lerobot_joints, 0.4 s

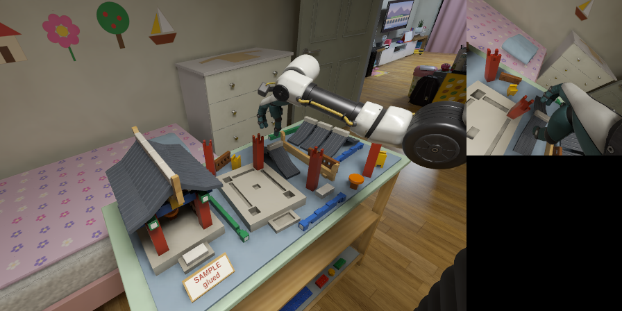R joints 32 10 73 -7 -70 25, 604 -352 196, 1 0 -100, 89 -46 1, 53, tips 15 13 124, 24 81 125, 6 81 125, -10 41 66, -21 40 59. Torso joints 436. Base. Camera 292 262 545, 51 -66 -55, -82 -57 -7
{"j1.pos": 31.8, "j2.pos": 9.6, "j3.pos": 73.1, "j4.pos": -7.0, "j5.pos": -70.4, "j6.pos": 25.1, "grip.pos": 55, "thumb_x.pos": 14.7, "thumb_y.pos": 13.2, "thumb_z.pos": 124.0, "index_x.pos": 24.2, "index_y.pos": 80.8, "index_z.pos": 125.2, "middle_x.pos": 6.3, "middle_y.pos": 81.5, "middle_z.pos": 124.8, "ring_x.pos": -9.6, "ring_y.pos": 40.8, "ring_z.pos": 65.9, "little_x.pos": -21.1, "little_y.pos": 39.5, "little_z.pos": 59.0, "t1.pos": 435.9, "forward.pos": 0.0, "left.pos": 0.0, "turn_left.pos": 0.0}

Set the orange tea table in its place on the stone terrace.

{"j1.pos": 15.8, "j2.pos": 18.8, "j3.pos": 90.2, "j4.pos": 1.0, "j5.pos": -72.9, "j6.pos": 28.6, "grip.pos": 57, "thumb_x.pos": 14.8, "thumb_y.pos": 11.9, "thumb_z.pos": 124.0, "index_x.pos": 24.2, "index_y.pos": 81.6, "index_z.pos": 125.2, "middle_x.pos": 6.2, "middle_y.pos": 82.5, "middle_z.pos": 124.8, "ring_x.pos": -9.6, "ring_y.pos": 40.8, "ring_z.pos": 66.1, "little_x.pos": -20.9, "little_y.pos": 39.6, "little_z.pos": 59.0, "t1.pos": 435.9, "forward.pos": 0.0, "left.pos": -0.1, "turn_left.pos": 0.0}
